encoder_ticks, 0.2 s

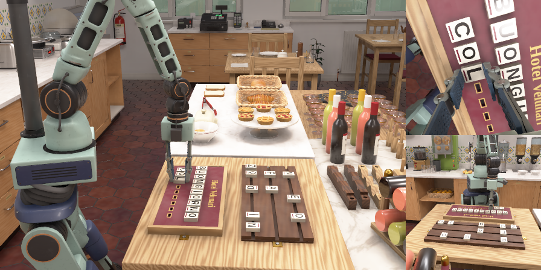R joints 15 22 15 138 -16 22 -58, 351 -8 37, 0 0 -100, 95 -31 0, 36. Torso joints 402. Base. Camera 131 -1329 629, 21 92 -33, 97 -22 -1
2222,2300,2223,3613,1864,2296,1387,36,402,0,0,2048

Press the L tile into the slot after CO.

2224,2298,2225,3611,1865,2300,1385,47,403,0,0,2048
